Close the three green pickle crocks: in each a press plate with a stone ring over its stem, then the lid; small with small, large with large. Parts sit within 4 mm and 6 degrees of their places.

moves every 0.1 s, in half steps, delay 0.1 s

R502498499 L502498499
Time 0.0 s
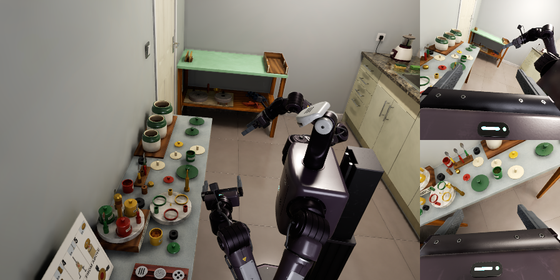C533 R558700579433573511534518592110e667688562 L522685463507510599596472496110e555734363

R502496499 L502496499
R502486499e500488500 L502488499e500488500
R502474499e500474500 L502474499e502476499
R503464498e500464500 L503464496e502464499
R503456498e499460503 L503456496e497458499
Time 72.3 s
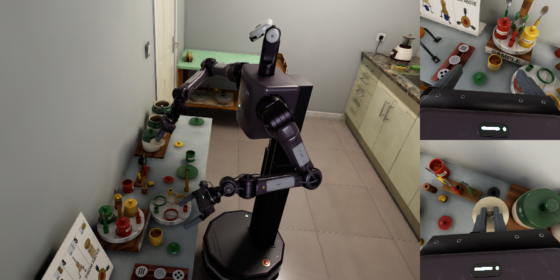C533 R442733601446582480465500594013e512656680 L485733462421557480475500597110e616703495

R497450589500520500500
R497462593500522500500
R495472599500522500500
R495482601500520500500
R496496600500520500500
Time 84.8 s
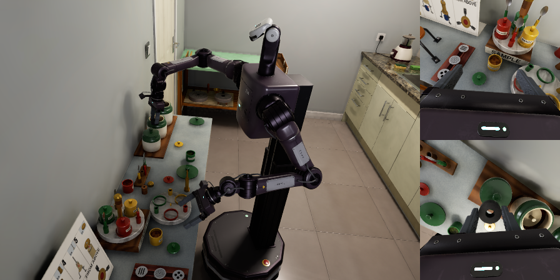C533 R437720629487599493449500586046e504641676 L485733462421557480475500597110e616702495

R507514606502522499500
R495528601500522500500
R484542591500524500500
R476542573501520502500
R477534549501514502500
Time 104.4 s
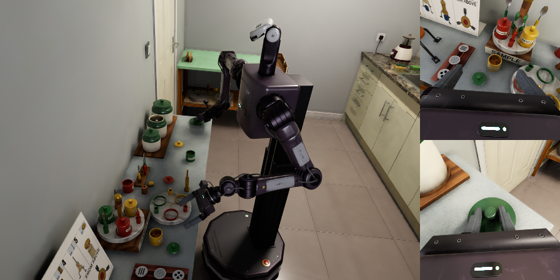C533 R495764717443558557571500571026e538646692 L485733462421557480475500597110e616703495

hold
R502490499500498500500
R501474497500494500500
R496452489501488502500
R491432475501484502500
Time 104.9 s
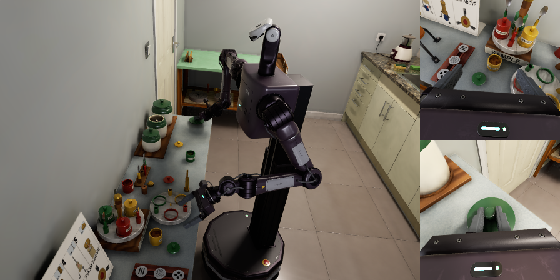C533 R495761716441559555568500573023e539644693 L485733462421557480475500597110e616703495

R482420460500480500500
R474420446500476500500
R465428437501474502500
R459436431501474502500
R451442429499476503500
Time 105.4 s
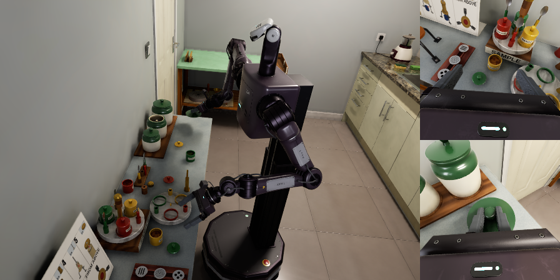C533 R486739701430559540549499587023e551626693 L485733462421557480475500597110e616703495

R447450429499476503500
R440456428500474500500
R434460431500476500500
R428466437500476500500
R421472445501476502500
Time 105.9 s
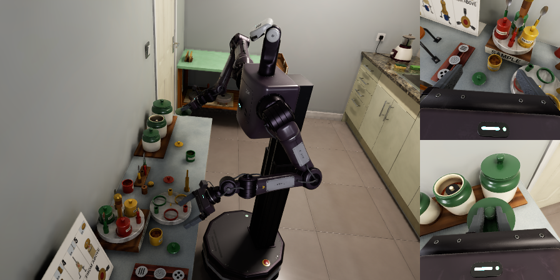C533 R470729684423559524530500595023e554622692 L485733462421557480475500597110e616703495

R417478457499476503500
R417484471498476501500
R428488481500480500500
R447492491500486500500
R470494496500492500500
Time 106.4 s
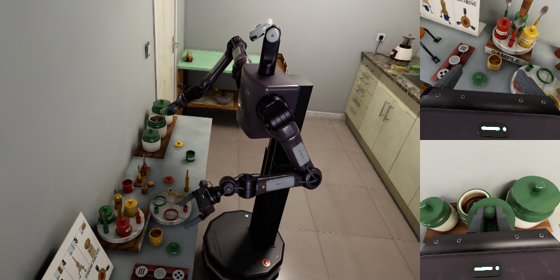C533 R446725675419559506508500600023e549627693 L485733462421557480475500597110e616703495

R490494499
hold
R503494498501500502500
R503496498
hold
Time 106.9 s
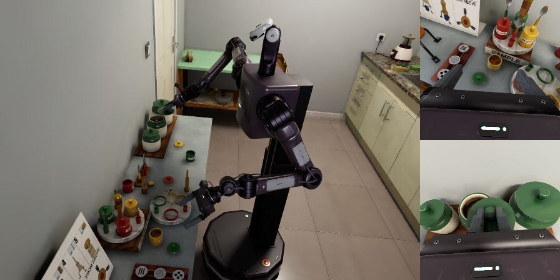C533 R445725675419559505506500600023e549628693 L485733462421557480475500597110e616703495

R493498492
R479498479
R463502466
R449508458
R451512461
